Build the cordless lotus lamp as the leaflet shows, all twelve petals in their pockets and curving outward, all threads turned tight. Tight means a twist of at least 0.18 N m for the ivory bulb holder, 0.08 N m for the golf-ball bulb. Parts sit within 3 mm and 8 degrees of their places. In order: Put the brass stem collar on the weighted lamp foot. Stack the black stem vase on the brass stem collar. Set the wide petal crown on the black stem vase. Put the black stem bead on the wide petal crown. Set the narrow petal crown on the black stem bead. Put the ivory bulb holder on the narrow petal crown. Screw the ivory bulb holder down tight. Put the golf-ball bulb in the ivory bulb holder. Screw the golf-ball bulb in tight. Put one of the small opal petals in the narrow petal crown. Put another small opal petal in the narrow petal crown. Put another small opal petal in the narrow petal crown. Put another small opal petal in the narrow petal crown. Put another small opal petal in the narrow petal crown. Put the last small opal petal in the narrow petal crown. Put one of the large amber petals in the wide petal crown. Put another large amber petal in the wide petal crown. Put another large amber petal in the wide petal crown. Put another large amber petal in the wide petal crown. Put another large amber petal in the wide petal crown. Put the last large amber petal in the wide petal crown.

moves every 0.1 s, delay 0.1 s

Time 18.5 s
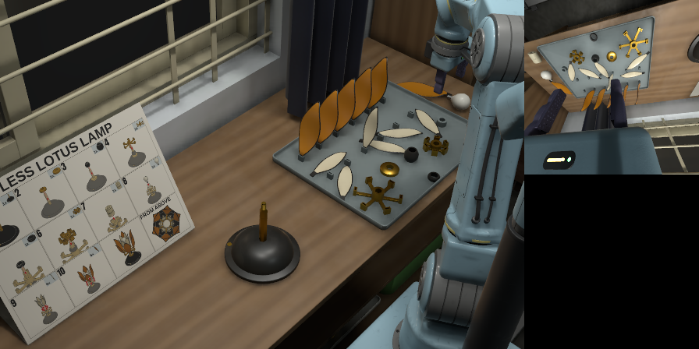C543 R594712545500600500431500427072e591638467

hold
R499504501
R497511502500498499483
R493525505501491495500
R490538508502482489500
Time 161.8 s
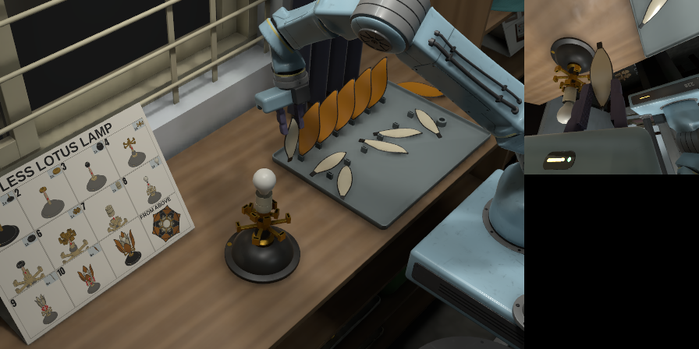C543 R520730535520596479584495555027e550638489

R460488464495469492500
R460489463494470492500
R463490464493473492500
R470492467494480494500
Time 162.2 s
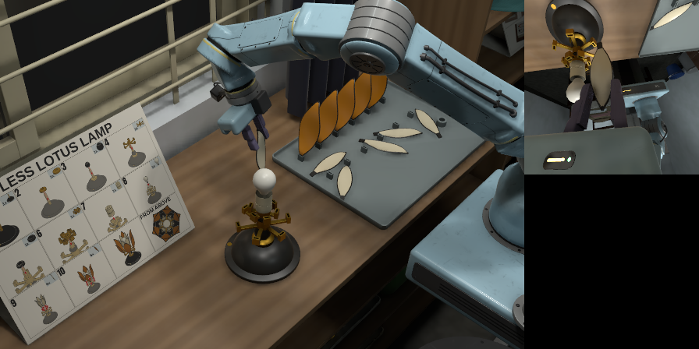C543 R502725519539591487548492588027e545645484

R478496472496488496500
R491501479498494498500
R502505485
R509507491
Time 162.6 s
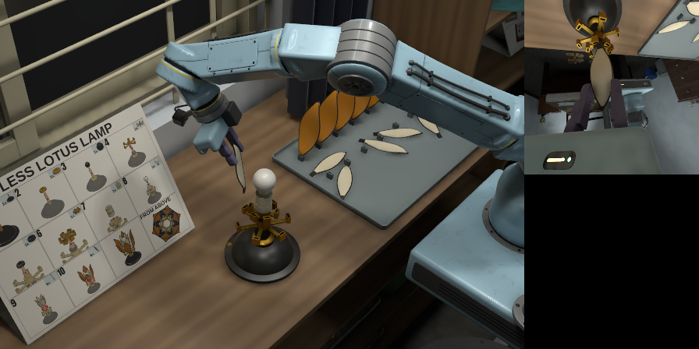C543 R493723506547588491527495596027e540653482

R509506496
hold
R501500500
hold
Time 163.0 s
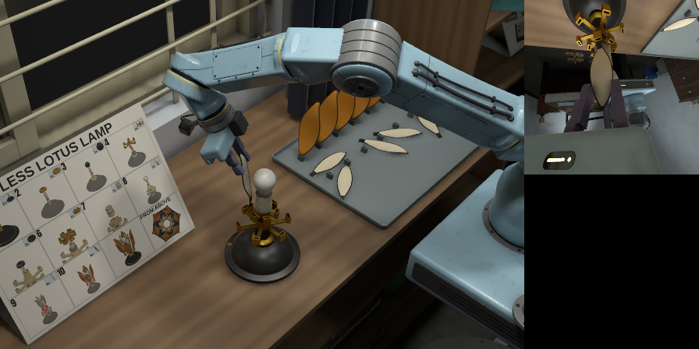C543 R496725504547588491527495596027e542651479

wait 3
R500501500
R501502500499500501500
R501504499
R500504499499500501500
R499505500
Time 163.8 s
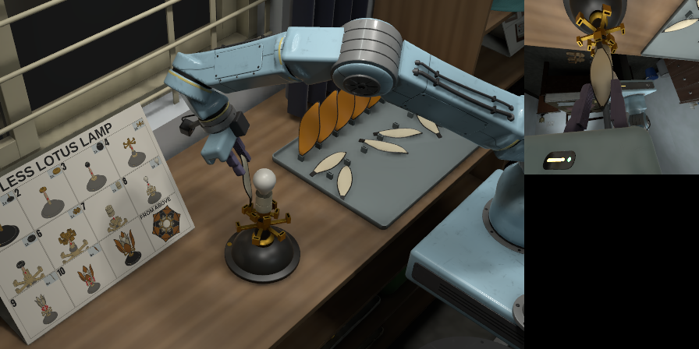C543 R496726504546588490527496596027e542650479

R500504501
R500504500
R500505499
R500506500
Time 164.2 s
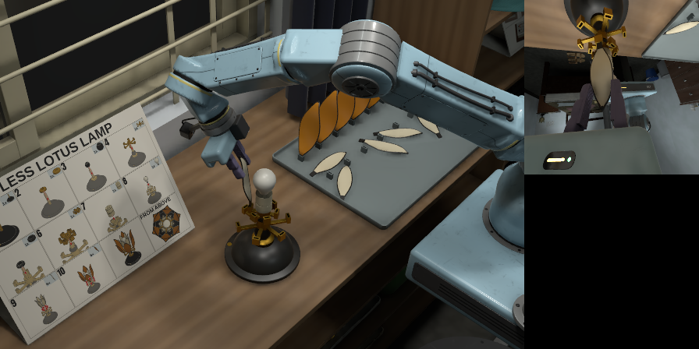C543 R496728504546588490527497596027e541651479

R500505500
R500504500
R500503500
hold
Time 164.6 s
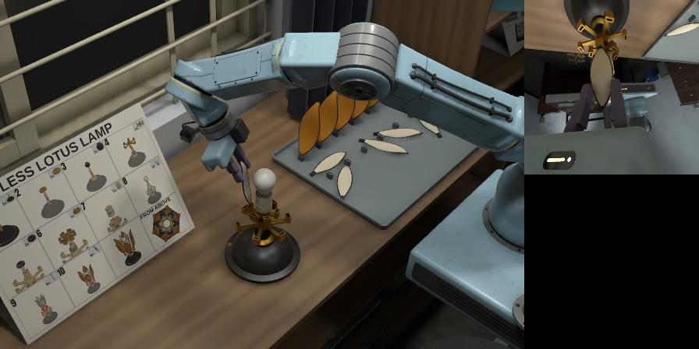C543 R496730504546588490527497596027e541652479

hold
R501500501500500500510
R501500501500500500504
R500500501
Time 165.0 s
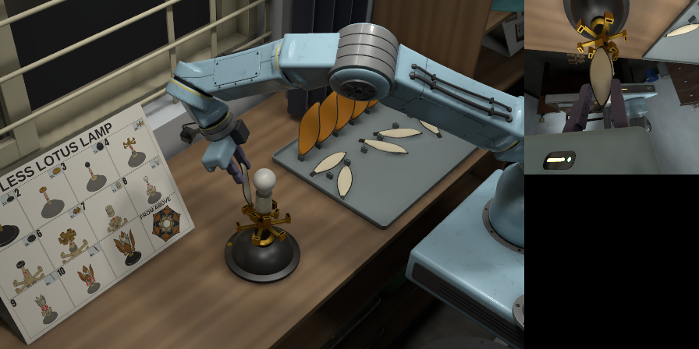C543 R496730504546588490527497596031e541652479

hold
hold
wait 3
R497493501
R493486502
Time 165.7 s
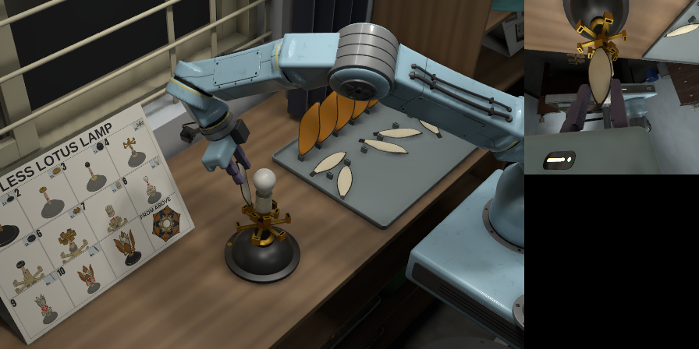C543 R496730504546588490527497596031e541652479

R492478505500499500500
R495474509499498501513
R508478517497493503500
R524487525495487505500
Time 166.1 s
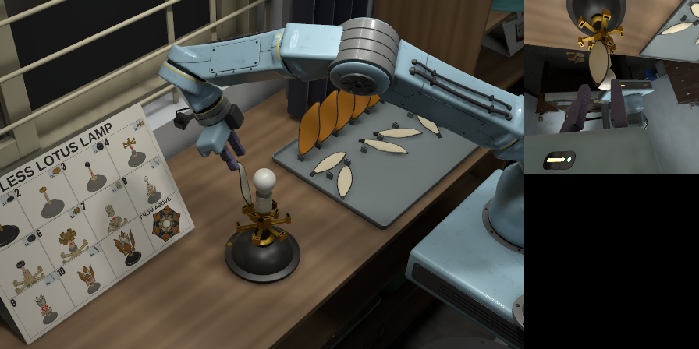C543 R493721506546588490525498597031e542651482

R534496530493478509500
R538502532491469513500
R541508534490463515500
R542512535491460515500
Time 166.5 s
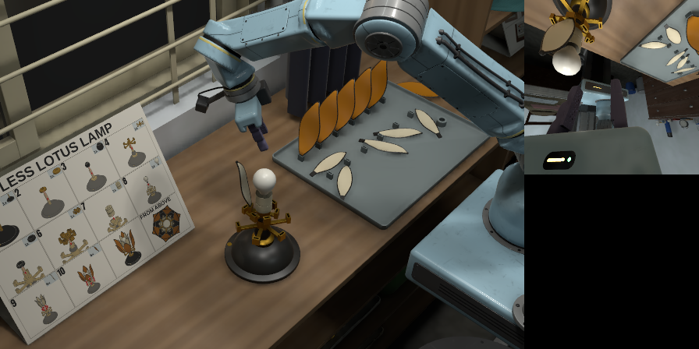C543 R507719519536593494492510599044e552635487

R542516535494459514500
R542519534496458514500
R539521532498459513500
R538522532500459512500
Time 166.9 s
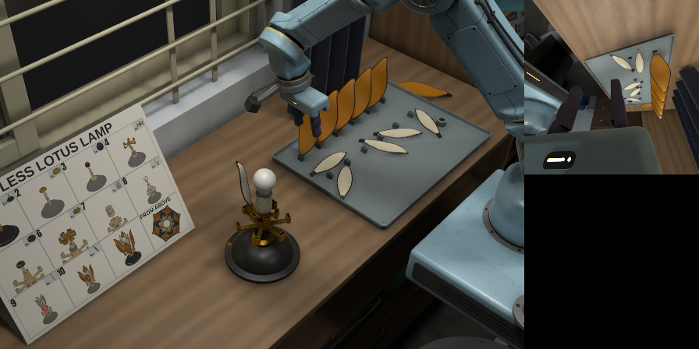C543 R525726534516599500433511573044e567622498

R536521530502461511500
R533520527503464509500
R532520525504465508500
R530520524506468508500
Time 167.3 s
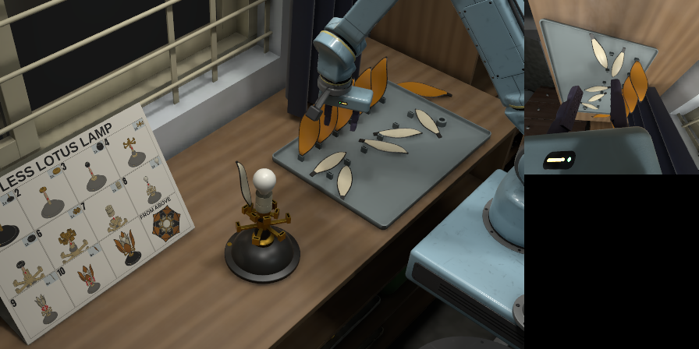C543 R541736547498600506403496523044e578618513

R528519523507470507500
R528520523508469507500
R531523525510466507500
R535526528512464507500
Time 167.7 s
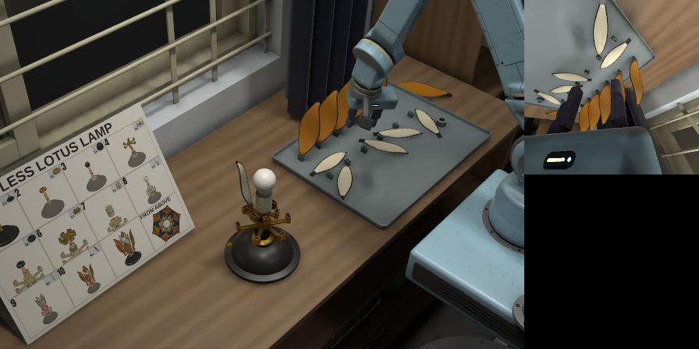C543 R554745558482598511405486473044e590621532

R537529530515461507500
R537529529517462507500
R535530527517467506500
R534531526515473504500
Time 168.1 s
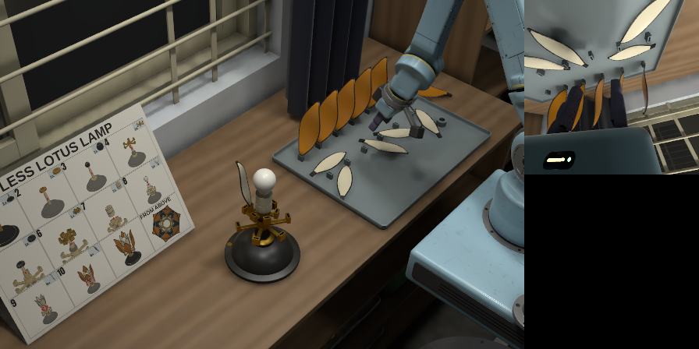C543 R570757571464592516437489423044e603630553

R527529521510483503500
R517524513505493501500
R508519506
R502513502
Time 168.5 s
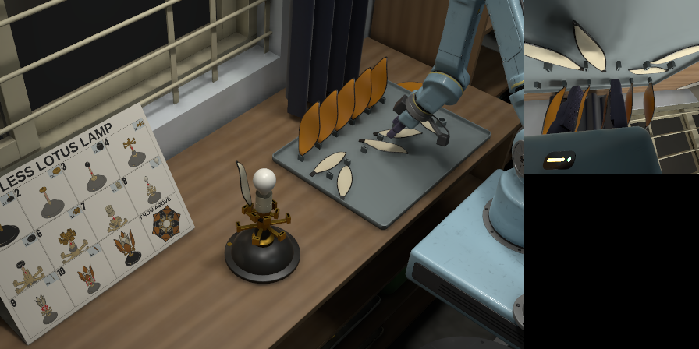C543 R581769579455587518462500408044e610644566

R501507501
R500502500500500500500
hold
R500500500
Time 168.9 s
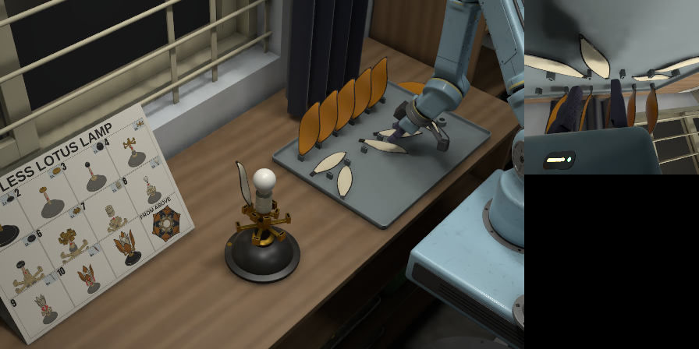C543 R582773580455587519462500408044e609647568

hold
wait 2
R499504500
R498508501
R496514502
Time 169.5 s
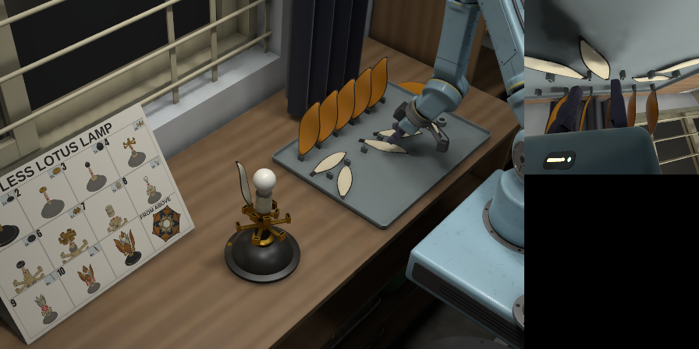C543 R582774580455587519462500408044e608648568

R495517503
R495517503
R496514502
R497509501
